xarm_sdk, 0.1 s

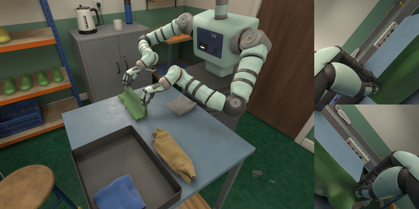R 560 -136 73, 44 0 -90, 90 7 44, 0, tips 12 32 106, 15 44 106, 5 44 106. L 559 68 75, 44 0 -90, -90 7 -44, 0, tips 12 -30 105, 18 -40 105, 4 -43 106. Base. Camera 858 672 576, -41 -68 -60, -85 52 -1
right.set_servo_cartesian([559.8, -136.3, 73.3, 154.2, 1.8, 93.7])
right.set_gripper_position(0)
right.move_thumb(11.6, 32.0, 105.7)
right.move_index(15.2, 43.6, 105.6)
right.move_middle(4.9, 43.5, 106.1)
left.set_servo_cartesian([559.4, 67.5, 74.6, -154.0, 1.6, -93.8])
left.set_gripper_position(0)
left.move_thumb(11.8, -30.1, 105.5)
left.move_index(18.0, -40.4, 105.0)
left.move_middle(3.9, -43.2, 105.7)
base.move(0.0, 0.0, 0.0)

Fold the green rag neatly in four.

right.set_servo_cartesian([547.4, -136.6, 62.1, 150.7, 2.0, 93.6])
right.move_thumb(15.3, 57.5, 94.9)
right.move_index(16.4, 28.5, 98.9)
right.move_middle(4.3, 33.9, 101.0)
left.set_servo_cartesian([546.1, 67.2, 63.5, -150.6, 1.9, -93.7])
left.move_thumb(15.3, -56.1, 94.7)
left.move_index(15.6, -25.7, 98.0)
left.move_middle(4.1, -35.8, 102.0)
base.move(-0.1, 0.0, 0.0)
